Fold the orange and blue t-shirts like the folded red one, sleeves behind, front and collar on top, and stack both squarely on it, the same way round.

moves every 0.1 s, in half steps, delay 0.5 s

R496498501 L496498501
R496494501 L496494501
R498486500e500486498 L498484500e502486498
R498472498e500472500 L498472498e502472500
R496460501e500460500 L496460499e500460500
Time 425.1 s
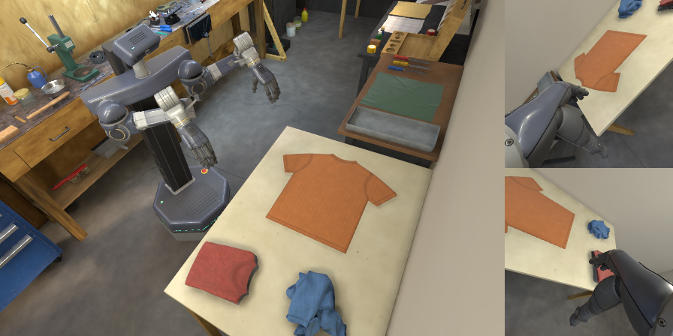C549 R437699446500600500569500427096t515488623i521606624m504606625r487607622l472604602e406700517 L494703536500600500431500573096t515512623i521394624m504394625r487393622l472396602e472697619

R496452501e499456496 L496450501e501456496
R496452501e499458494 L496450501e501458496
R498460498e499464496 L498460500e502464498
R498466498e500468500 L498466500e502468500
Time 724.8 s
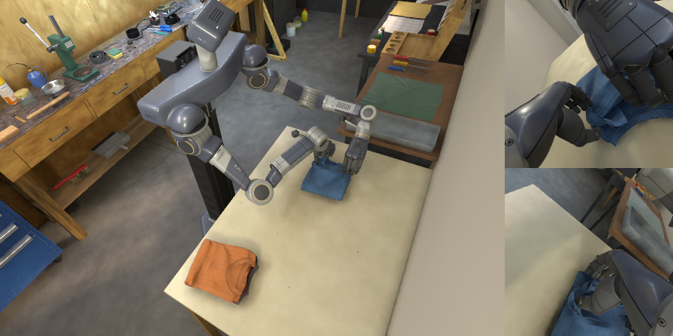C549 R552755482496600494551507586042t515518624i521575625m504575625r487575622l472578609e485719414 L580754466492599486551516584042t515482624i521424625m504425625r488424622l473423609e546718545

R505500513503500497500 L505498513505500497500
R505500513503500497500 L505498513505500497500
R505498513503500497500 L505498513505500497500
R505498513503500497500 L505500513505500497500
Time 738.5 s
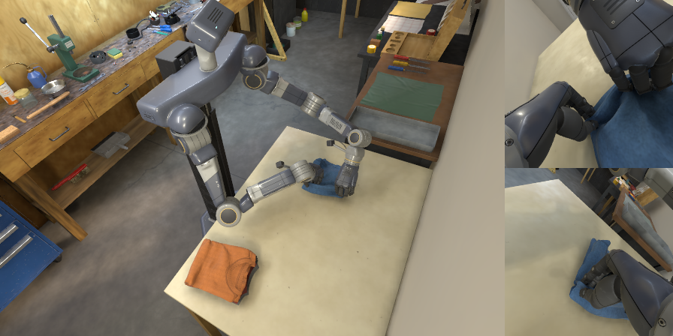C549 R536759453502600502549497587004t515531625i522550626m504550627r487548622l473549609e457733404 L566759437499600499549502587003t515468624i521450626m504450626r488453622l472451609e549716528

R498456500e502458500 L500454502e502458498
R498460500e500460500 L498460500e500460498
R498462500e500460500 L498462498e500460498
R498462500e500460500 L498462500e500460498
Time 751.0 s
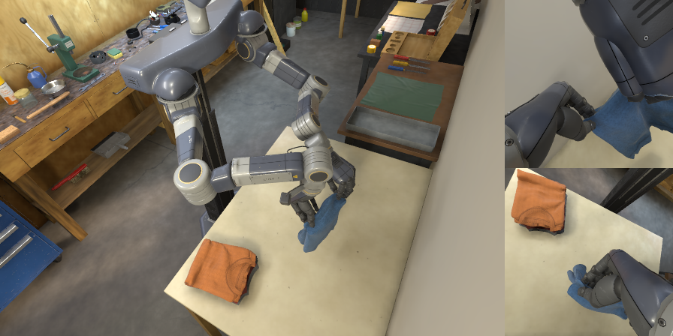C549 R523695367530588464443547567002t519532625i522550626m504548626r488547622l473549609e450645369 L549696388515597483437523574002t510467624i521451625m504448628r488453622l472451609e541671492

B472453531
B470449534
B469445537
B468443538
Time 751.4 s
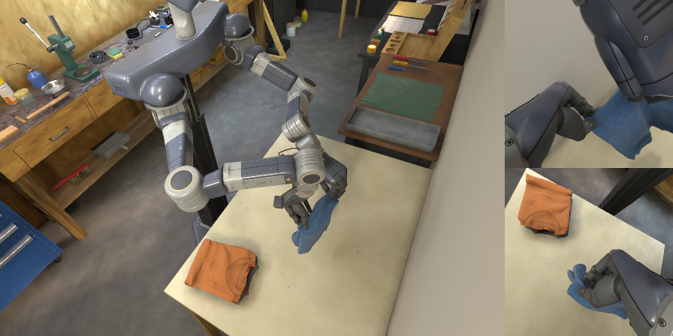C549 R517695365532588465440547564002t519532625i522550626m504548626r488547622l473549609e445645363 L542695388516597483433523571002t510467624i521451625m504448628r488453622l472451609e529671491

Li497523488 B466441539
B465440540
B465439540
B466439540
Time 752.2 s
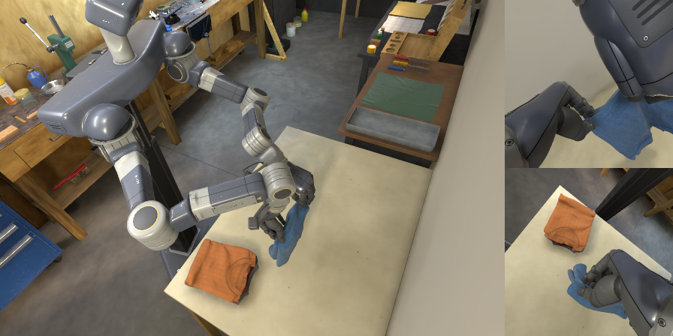C549 R499695354539588473427547550002t520532625i522551626m504548626r488547622l473549609e429645338 L518695382519597487419523555002t509467624i521452625m504448628r488453622l472451609e483671480

B471450533
B474455530
B476460527
B479465524
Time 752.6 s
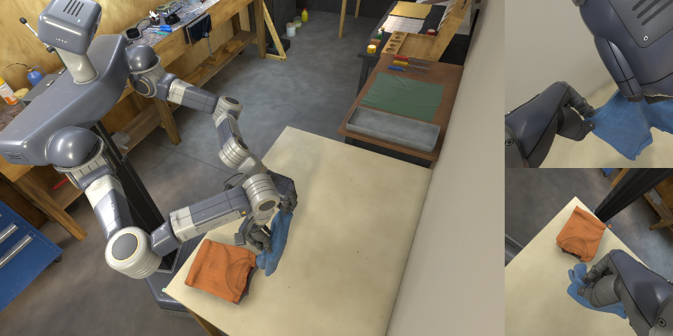C549 R490695347542588478422547540002t520533625i522551626m504548626r488547622l473549609e422645322 L505695376520597490413523544002t509467624i521452625m504448628r488453622l472451609e459671470

B482470520
B486476516
B489482512
B493488508
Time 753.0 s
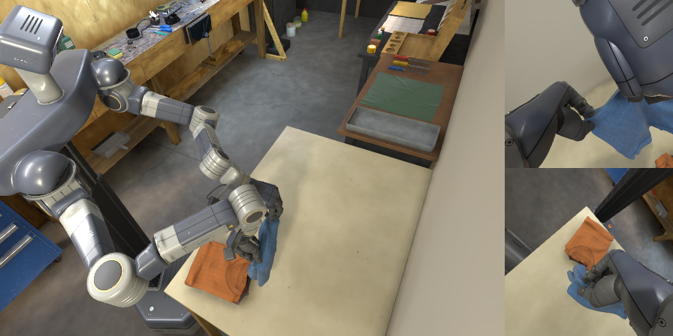C549 R482695339544588483418547532002t520533625i522551626m504548626r488547622l473549609e418645308 L495695370521597492409523535002t508467624i521452625m504448628r488453622l472451609e439671459

Lt512459480 B496494504
hold
hold
hold
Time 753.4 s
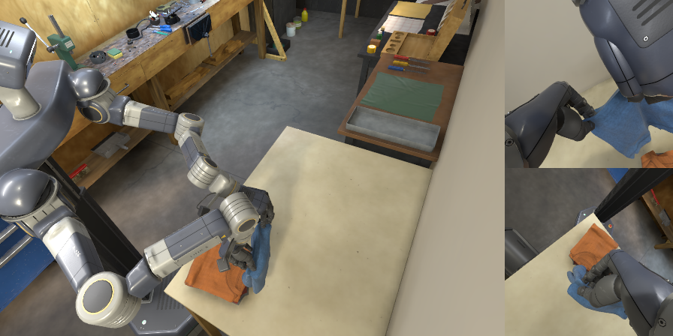C549 R479695335545588486416547527002t520533625i522551626m504548626r488547622l473549609e417645299 L489695366522597493407523529002t508467624i521452625m504448628r488453622l472451609e428671451

hold
hold
R496498501
hold
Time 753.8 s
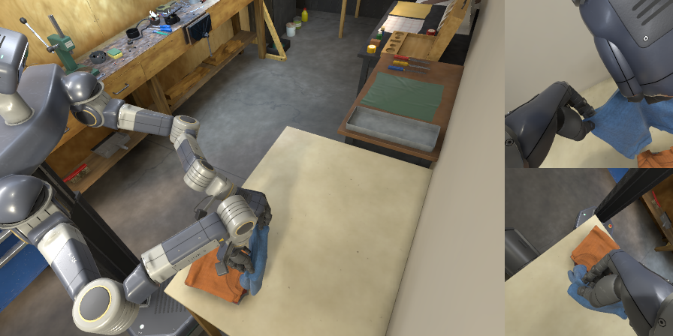C549 R478695334545588486416547525002t520533625i522551626m504548626r488547622l473549609e416645297 L488695365522597494407523528001t508467624i521452625m504448628r488453622l472451609e425671449

hold
hold
hold
hold
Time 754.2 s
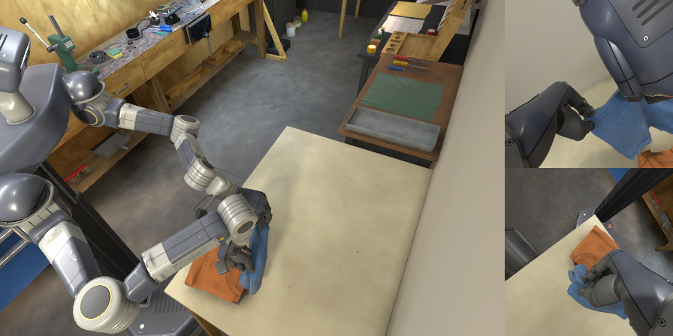C549 R478695334545588486416547525002t520533625i522551626m504548626r488547622l473549609e416645297 L488695366522597494407523528001t508466624i521452625m504448628r488453622l472451609e425671449

hold
hold
hold
hold
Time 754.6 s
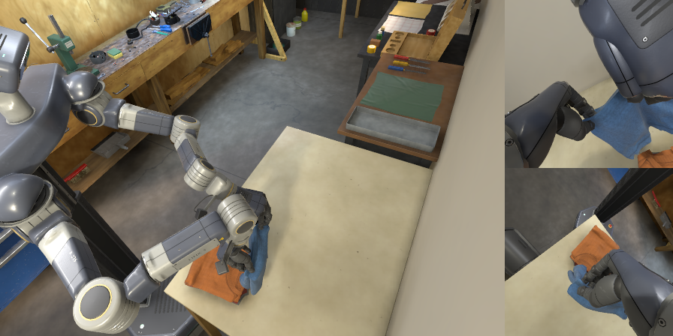C549 R478695334545588486416547525002t520533625i522551626m504548626r488547622l473549609e416645297 L488695366522597494407523528001t508466624i521452625m504448628r488453622l472451609e425671449

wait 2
R498498500 L498500502
R500504498 L502504500
R503510495 L503510497
R505514495500502500500 L505514497500502500500
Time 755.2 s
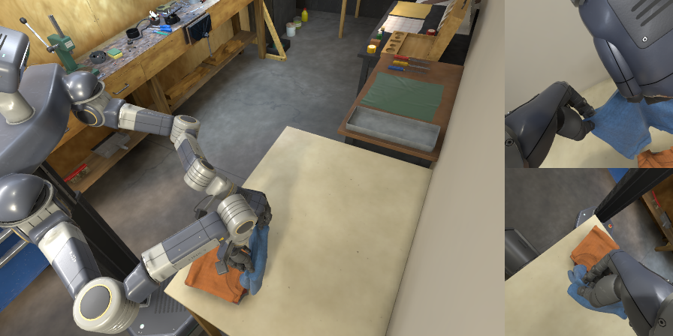C549 R478695334545588486416547525002t520533625i522551626m504548626r488547622l473549609e416645297 L488695366522597494407523528001t508466624i521452625m504448628r487453622l472451609e425671449

R505516495 L507516496
R503518495500502500500 L507518496500502500500
R503518495 L505518497500502500500
R501520494500502500500 L501520496500502500500
R499522494500504500500 L499522496500502500500
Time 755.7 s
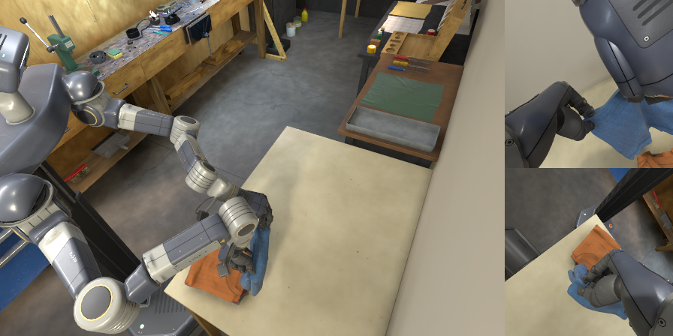C549 R479697333545588486416547525002t520533625i522551626m504548626r488547622l473549609e416646297 L489697365522597494407523528001t508466624i521452625m504448628r488453622l472451609e425671448

R497524497 L500524498
R495526497 L498526500500502500500
R493530497 L494528501
R492530500e496512499 L492532502
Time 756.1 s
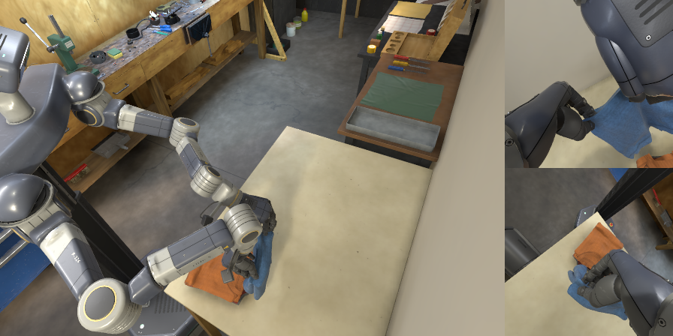C549 R480702331545588486416547527002t520533625i522551626m504548626r488547622l473549609e416648297 L491701363521597493407522530001t508466624i521452625m504448628r488453622l472451609e424672447

R488528501e495508497 L490530500
R486524501 L486524501
R482516504 L480516504499500496500
R479508505 L477510509
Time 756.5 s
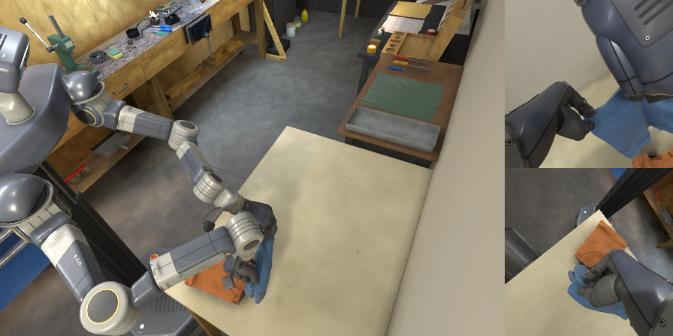C549 R480708330544588485416547528002t520533625i522551626m504548626r488547622l473549609e416651297 L491707362521598493408522531001t508466624i521452625m504448628r488453622l472451609e423674446

R471506508 L472506512497500497500e492514520
R466504514 L466504514497500495500e491514524
R466504514 L464506514499500494500
R466504514 L466504514499500496500
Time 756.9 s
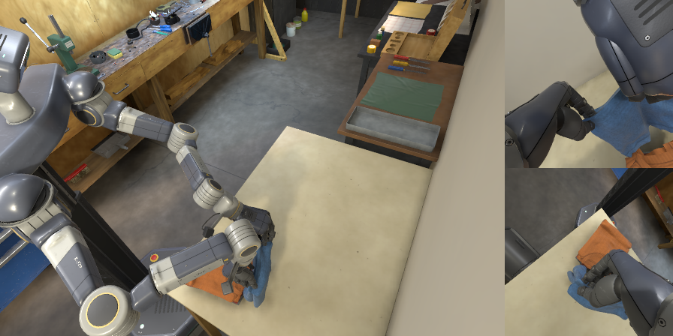C549 R478714330544588485416547528002t520533625i522551626m504548626r488547622l473549609e414654296 L489714362522597493408523531001t508466624i521452625m504448628r488453622l472451609e422677446

R468506511 L468506513500500498500
R472506510 L470506513499500496500
R473504510 L472506510
R473504510 L473506510500500498500
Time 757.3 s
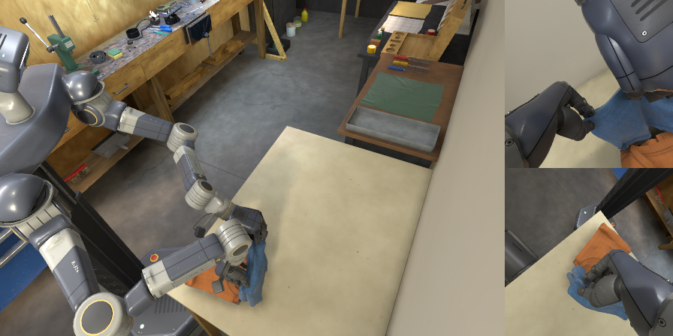C549 R472716332545588485416547528002t520533625i522551626m504548626r488547622l473549609e411656294 L483716364525596491409527531001t508466624i521452625m504448628r488453622l472451609e419681451

R473504510 L476504511500500498500
R475504509 L475506509499500496500
R479504507 L477504509
R481504506 L479504509498500498500
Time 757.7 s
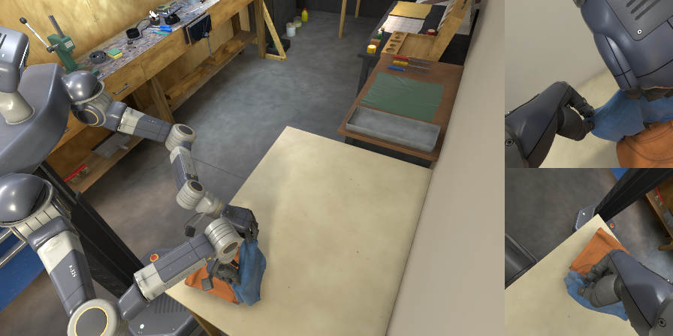C549 R465717334545588485416547528002t520533625i522551626m504548626r488547622l473549609e408658291 L476717366528596491409529530001t508466624i521452625m504448628r488453622l472451609e416685455

R483502506 L481502508
R485502505 L483502508500500498500
R489502505
R495500503 L497500503
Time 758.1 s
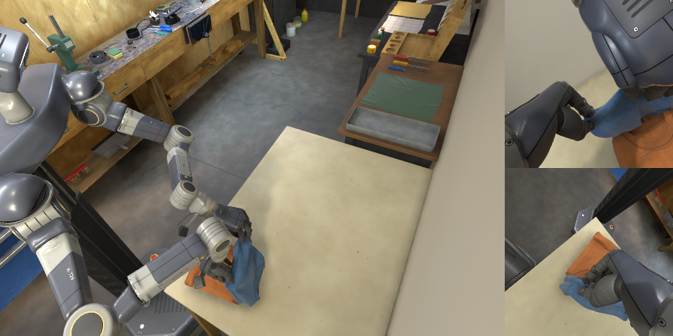C549 R460719336544588485416547528002t520533625i522551626m504548626r488547622l473549609e405660290 L471719368530595490410531530001t508466624i521452625m504448628r488453622l472451609e413689457

hold
hold
hold
hold
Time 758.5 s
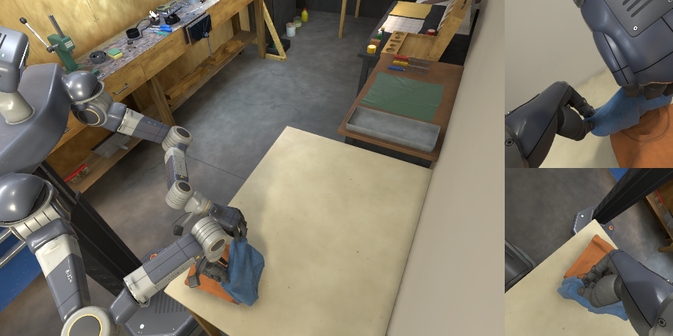C549 R457720337544588485416547528002t520533625i522551626m504548626r488547622l473549609e403661289 L468719369531594490410533530001t508466624i521452625m504448628r488453622l472451609e411692459

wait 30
R491500504 L491502506e502500508
R483504508e497498497 L483506508500502498500
R479508509 L479508509499500496500
R477508509 L476510511499500496500
R475510509 L474510512499500496500
R473512510 L472512512499500496500
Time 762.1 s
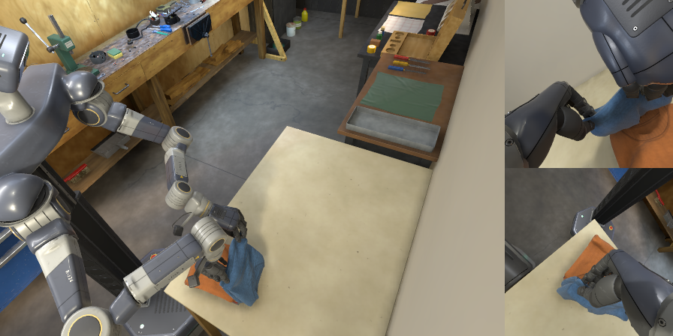C549 R457720337544588485416547528002t520533625i522551626m504548626r488547622l473549609e403661289 L468719369531594490410533530001t508466624i521452625m504448628r488453622l472451609e411692459

R472514510 L472514512497500497500
R472514512 L470516513499500496500
R470514513 L470516513499500494500
R472516510 L470516513
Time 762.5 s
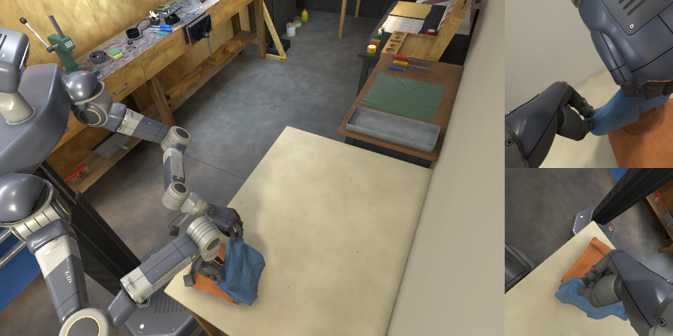C549 R453721338544588485416547528002t520533625i522551626m504548626r488547622l473549609e402662288 L464721370533594489411535530001t508466624i521452625m504447628r488453622l472451609e408694461

R472516510 L470516513499502496500e477512517
R472516510 L472518512499500494500e477512517
R473516510 L472518510497500495500
R473516510500502500500 L473516510
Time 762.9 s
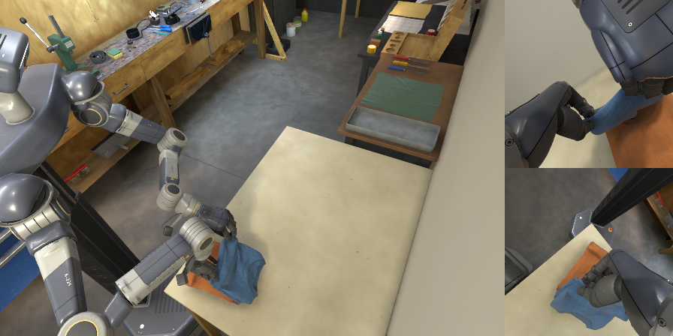C549 R448725341544588485416547528002t520533625i522551626m504548626r488547622l473549609e399664287 L458725373536593488412538530001t508466624i521452625m504447628r488453622l472451609e403698464

R475514509 L476516511499500496500
R477514507 L477514509499500496500
R481512506 L481512508499500496500
R485510505 L483510506
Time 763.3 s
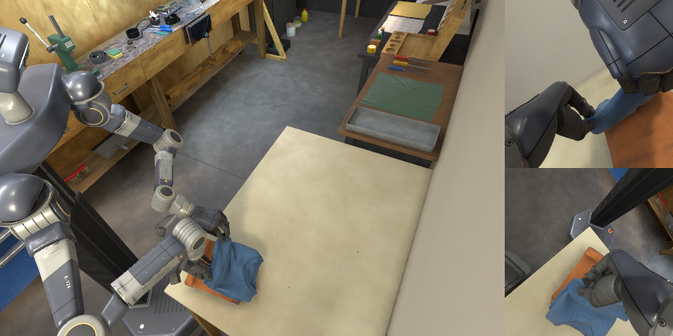C549 R442729343545588485416547528002t520533625i522551626m504548626r488547622l473549609e397667287 L452729375539591487414541529001t508466624i521452625m504447628r488453622l472451609e397702467

R491504504
L497500503
L498500502
hold
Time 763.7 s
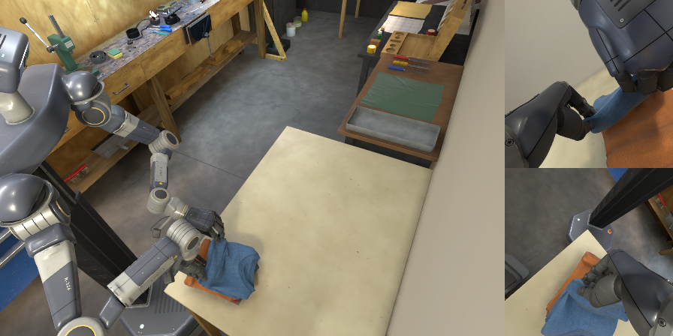C549 R437732344544588485416547529002t520533625i522551626m504548626r488547622l473549609e394670287 L447732377542590486415544529001t508466624i521452625m504447628r488453622l472451609e391705470

hold
hold
hold
hold
hold
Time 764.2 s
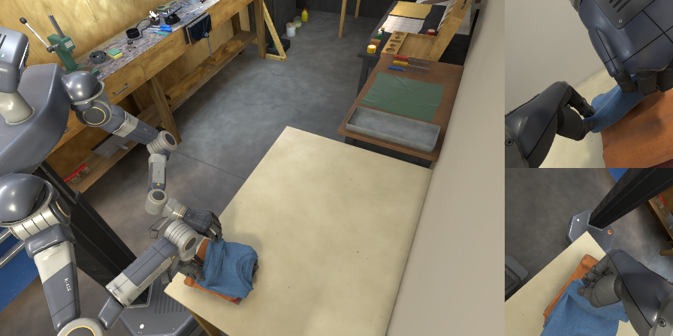C549 R435734345544588485416547529002t520533625i522551626m504548626r488547622l473549609e393670287 L446734377543589486415545529001t508466624i521452625m504447628r488453622l472451609e389705471

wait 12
R494500501 L497500503
R492504502 L495502503
R489506505 L493504504
R487504505e500498500 L491506504
R487504505 L491508504
R485506505 L491508504498500498500
R485508505 L491508504
R487508505 L491506504
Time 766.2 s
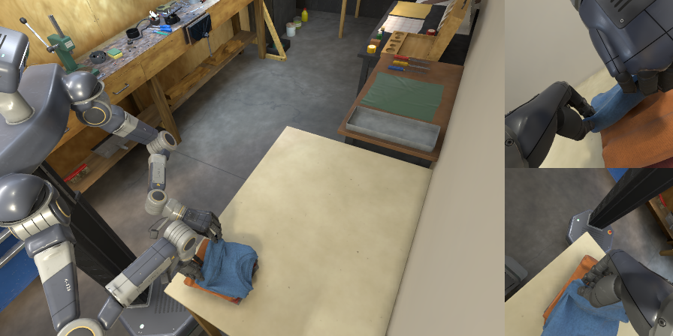C549 R434735345544588485416547529002t520533625i522551626m504548626r488547622l473549609e393671287 L445734377543589486415545529001t508466624i521452625m504447628r488453622l472451609e389705471

R487506505 L493506504
R487504505498498500500 L490506502
R488504503 L492506502
R490504502 L495504503
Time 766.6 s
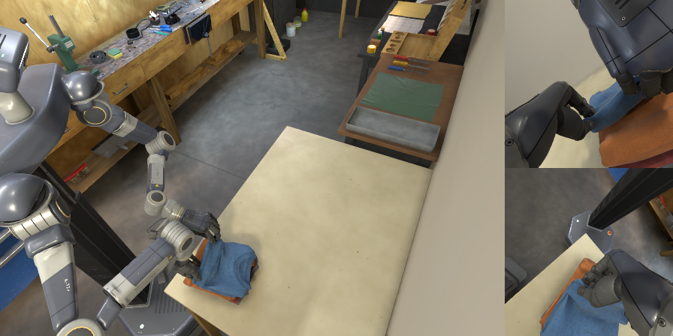C549 R431736346544588485416547529002t520533625i522551626m504548626r488547622l473549609e392671286 L444736378543589485416546528001t508466624i521452625m504447628r488453622l472451609e387706471

R493502504
hold
hold
hold
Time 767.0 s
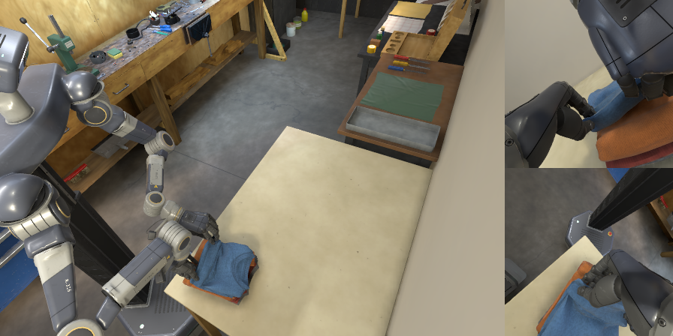C549 R429738347544588485416547528002t520533625i522551626m504548626r488547622l473549609e391672287 L442738378543589485416546528001t508466624i521452625m504447628r488453622l472451609e386706472

hold
hold
hold
hold
L498500502
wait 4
R498498500502500502500t501541479i496475487m501488493l499500500 L498498502500500502500t511461480i497522488m501517490l500499500
R498498500503500503500t499528488i498488494m500499497r499508501l498507501 L498498502501500506500t510474489i499509495m500507494r499492501l499493501
R498498500501500504500t496503497i500510500m500512500r499521502l497518501 L496496501502500508500t508498499i500488501m500489497r499481501l498481501
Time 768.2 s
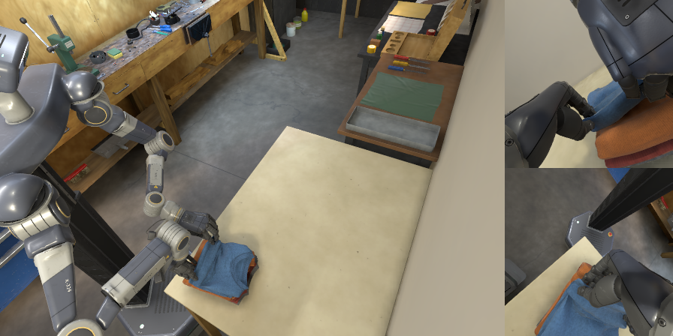C549 R428738347544588485416547528002t520533625i522551626m504548626r488547622l473549609e391672287 L442738378543589485416546528001t508466624i521452625m504447628r488453622l472451609e386706472

R496496501501500506500t495487500i500521500m500523501r500524501l500525500 L496496501504500507500t507515501i500475500m500479498r500474500l500475500
R495496503502500508500t495481501i500520499m500524499r501520499l501518499 L497496503504500507500t506519501i499476499m500481498
R497496503504500507500t497481501i500518498m500518498l501510499 L497496503502500510500t503520501i499481499m500486499r501489499
R495498503504500507500t499492500i500507499m500507499l501506499 L494498501502500510500t500508500i499493499m500495499r500496499l501494499
R493498504502500510500t500499500 L495498503504500509500t500501500i500499500m500499500
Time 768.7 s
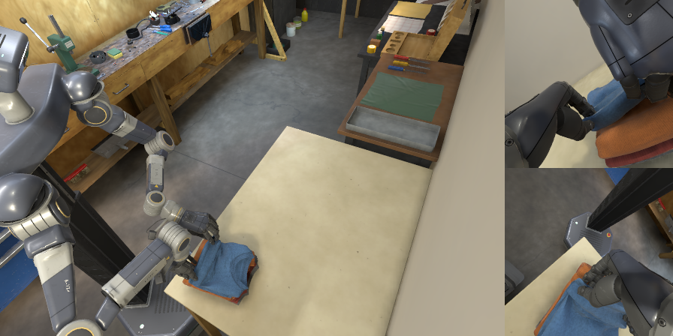C549 R428738347543589486415545528003t520534624i521553626m504550626r487551622l471553610e391672286 L442738378540590486414543529002t509465623i522450625m504445628r487449622l471448610e386706472

R493496504502500510500i500499501 L493496504505500511500t499498500r500499500
R493496504504502509500r500501500 L493496504505500511500
R493498504504502509500 L493496504505500511500e515494495
R491498504504500509500 L490496502503500512500i500501500e515494495
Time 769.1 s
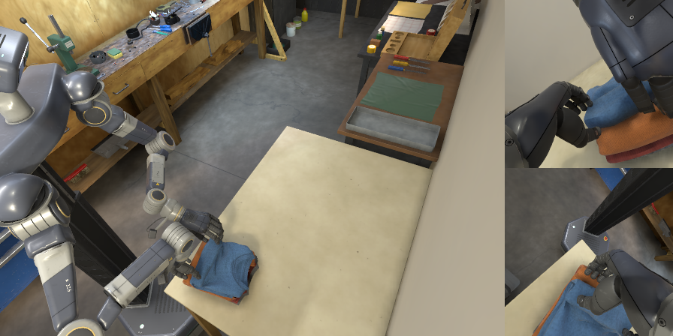C549 R427738347538592488413540529044t514517624i521576625m504576625r488575622l471575609e391672287 L441738378534593488412536530044t516483624i521423625m504424625r487426622l472425610e387706471

R489498505504500509500 L489498505503500514500
R489496505502500510500 L489498505505500513500
R489496505502500510500 L489498505505500511500
R489498505504500509500 L489498505504500509500
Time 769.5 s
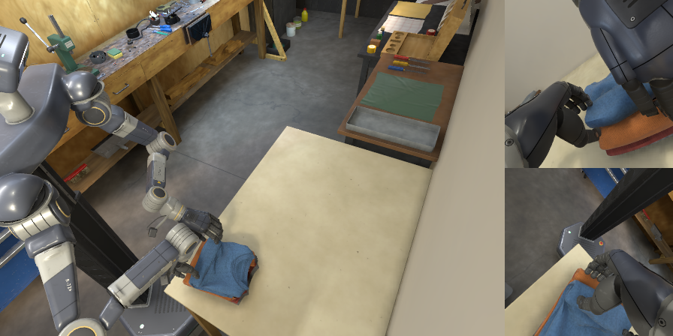C549 R426737348530595490410532531043t515518624i521576626m504576625r488576622l472578609e392673287 L440738379526596491409528531043t515482624i521424625m504424625r487424622l472422609e388706470

R487498505 L487498505504500507500
R485498505501500504500 L485498505501500506500
R483498506501500504500 L483500506501500504500
R483498506501500504500 L483500508501500504500
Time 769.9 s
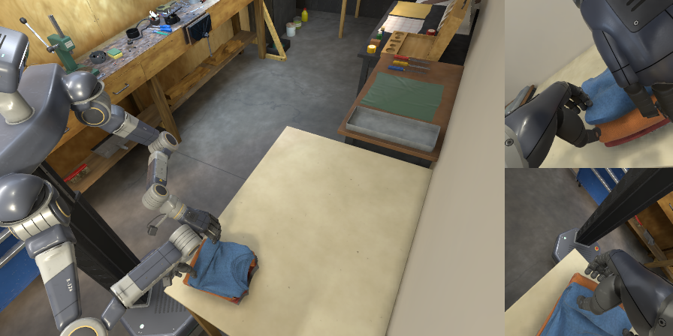C549 R423737348523597492408524531043t515518624i521576626m504576625r488576622l472578609e392674288 L437737380516598494407517532043t515482624i521425625m504424625r487424622l472422609e391705469

R483500508 L483498508501500504500
R481500508500500502500 L481498508501500504500
R481498506501500504500 L481500506501500504500
R481498506 L481500506503500503500
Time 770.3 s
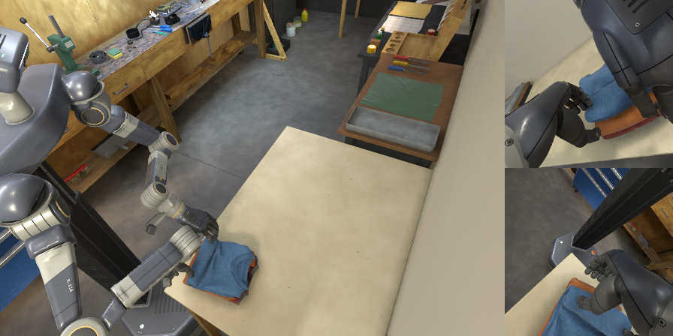C549 R421737349518598494407519532043t515518624i521576626m504576625r488576622l472578609e392674288 L434737381511599496406512532043t515482624i521425625m504424625r487424622l472422609e391705468

R483500508500500502500 L483500506
R485500507500500502500 L483498506500500502500
R487498505500500502500 L485498507501500504500
R487498505 L487500507
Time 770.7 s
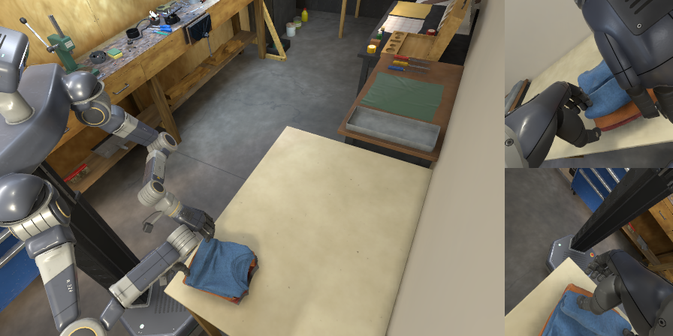C549 R417737351516599495407517532043t515518624i521576626m504576625r488576622l472578609e391675288 L431737382508600497406509532043t515482624i521425625m504424625r487424622l472422609e390705469

hold
hold
hold
hold
